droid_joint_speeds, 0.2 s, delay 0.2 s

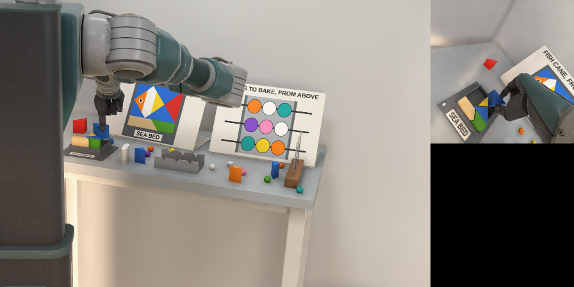R joints 61 42 -75 108 33 -73 67, 571 -89 69, 3 1 -100, 100 1 3, 4, tips 15 33 124, 16 59 125, 7 46 63, -10 43 56, -22 41 51. Torso joints 728. Base. Camera -1081 -189 606, 94 -12 -33, -11 -99 6

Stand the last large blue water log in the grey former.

[-0.04, -0.02, -0.01, -0.04, -0.05, 0.04, 0.01, 1.00, 0.006, 0.003, 0.000, 0.000, 0.000, 0.000, 0.000, 0.000, 0.000, 0.000, 0.000, 0.000, 0.000, 0.000, 0.000, 0.000, 0.000, 0.000, 0.00]
